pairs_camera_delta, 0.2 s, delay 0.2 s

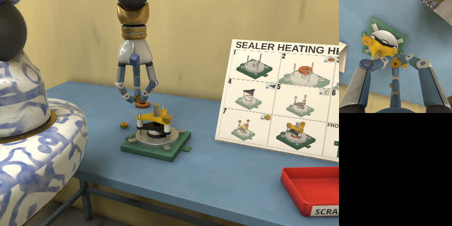R -84 -44 767, 0 92 39, -91 -16 39, 20, tips 0 -17 146, 16 9 146, -16 9 146. Base. Camera 404, 0 -92 -39

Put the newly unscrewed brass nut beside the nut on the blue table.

position x=-53 y=+28 z=+58 rotation rx=+0.4 ry=+16.2 rz=+7.2 grip=-15 thumb thumb_x=+0 thumb_y=+9 thumb_z=-4 index index_x=-12 index_y=-5 index_z=-6 middle middle_x=+12 middle_y=-6 middle_z=-6 | base forward=+0 left=+0 turn_left=+0.0
